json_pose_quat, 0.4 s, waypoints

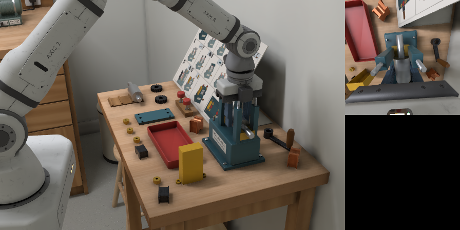R 614 193 965, -1 0 -100, 96 26 -1, 40. Base. Camera 396 -794 1551, 4 87 -49, 100 -6 -3
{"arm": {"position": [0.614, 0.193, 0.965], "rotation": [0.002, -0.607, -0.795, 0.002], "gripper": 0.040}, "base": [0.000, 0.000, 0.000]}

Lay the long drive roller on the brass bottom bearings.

{"arm": {"rotation": [0.001, -0.607, -0.795, 0.001], "gripper": 0.055}}
